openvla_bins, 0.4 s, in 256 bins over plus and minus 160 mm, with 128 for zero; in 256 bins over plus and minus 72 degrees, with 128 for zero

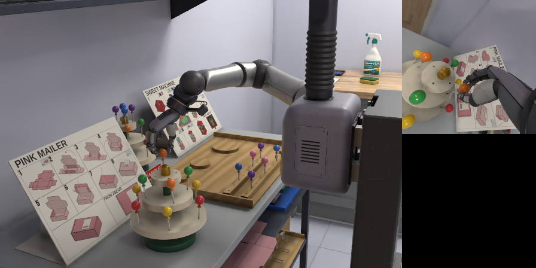R -104 47 1233, 3 94 33, -93 14 -33, 18, tips 13 25 104, 20 56 105, 5 55 105, -8 36 46. Base. Camera 676, -3 -95 -32

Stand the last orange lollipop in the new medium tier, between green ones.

123 136 134 123 129 126 9 128 128 128 128 128 128 128 128 128 128 128 128 128 128 128
